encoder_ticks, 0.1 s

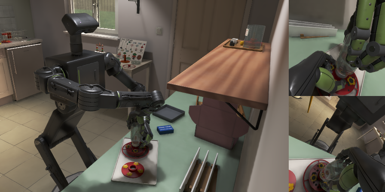R joints 90 10 -99 68 127 -97 -114, 426 -21 137, 1 0 -100, -99 17 -1, 62, tips 15 10 124, 21 86 126, 4 87 126, -13 80 122, -28 82 110. L joints 28 38 -56 106 -126 29 -127, 429 -9 39, -16 -78 -60, -98 22 -2, 23, tips 20 -21 124, 18 -74 125, 6 -43 72, -10 -41 65, -21 -39 59. Torso joints 439. Base. Camera 945 -851 741, -46 80 -39, 86 51 4
3074,2167,919,2820,3493,949,755,62,15,10,124,21,86,126,4,87,126,-13,80,122,-28,82,110,2370,2477,1409,3254,614,2380,603,23,20,-21,124,18,-74,125,6,-43,72,-10,-41,65,-21,-39,59,439,0,0,2048

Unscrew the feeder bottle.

3078,2275,923,2935,3519,1138,1011,72,15,4,124,21,88,126,4,90,126,-13,89,122,-27,88,109,2367,2473,1403,3243,608,2393,603,25,15,-20,124,15,-77,125,6,-44,72,-10,-41,64,-21,-39,59,437,0,0,2048
